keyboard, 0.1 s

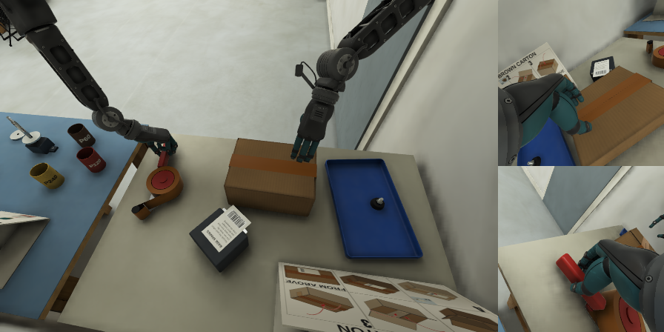R -329 648 537, 4 99 -9, 95 0 32, 22, tips 18 25 126, 23 65 126, 6 59 124, -10 43 55. L 117 498 417, -15 99 1, 31 4 95, 47, tips 15 -16 125, 21 -78 125, 4 -77 125, -12 -75 122. Base. Camera 1482, -3 81 58, 100 4 0

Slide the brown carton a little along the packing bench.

R> z15 thumb -2 -5 0 index 1 5 0 middle 0 8 1 ring 0 -1 3 L> a11 s13 i3 q1 l2 z3
